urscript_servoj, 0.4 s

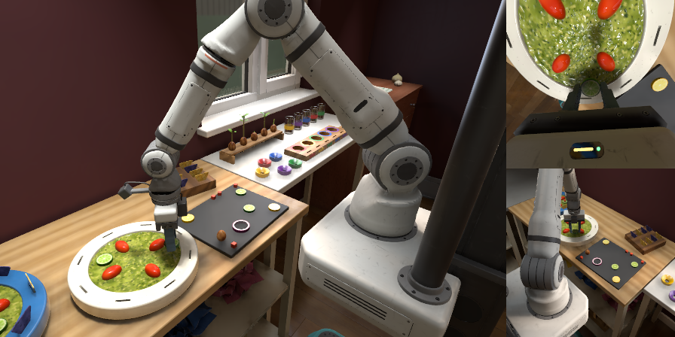R joints -40 39 110 0 32 -10, 444 325 881, -1 -1 -100, 77 -64 0, 37. Torso joints 545. Base. Camera -101 689 1406, 56 -69 -45, -77 -64 3
servoj([-0.7040, 0.6811, 1.9154, -0.0051, 0.5565, -0.1685])
rq_move(169)
set_torso([0.545])
set_base([0.000, 0.000, 0.0000])

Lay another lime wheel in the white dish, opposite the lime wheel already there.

servoj([-0.7283, 0.7080, 1.8809, 0.0031, 0.5611, -0.1512])
rq_move(170)
set_base([0.000, 0.000, -0.0002])
